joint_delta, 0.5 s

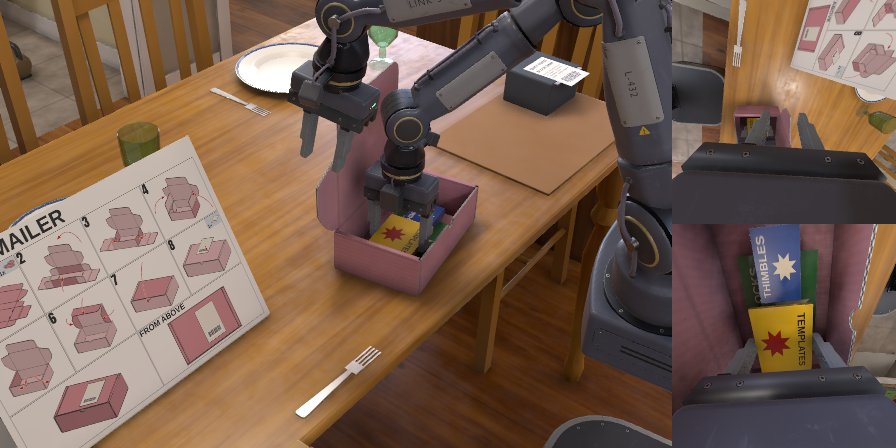R joints -43 74 -15 68 -2 51 -57, 489 125 44, 0 0 -100, -100 -9 0, 78. L joints -28 26 -43 87 -2 59 -95, 516 300 281, 17 3 -99, 98 9 17, 40. Torso joints 513. Base. Camera -94 1161 941, 45 -66 -59, -82 -57 0

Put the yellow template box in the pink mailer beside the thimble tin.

R505520502497499479504512 B500500500
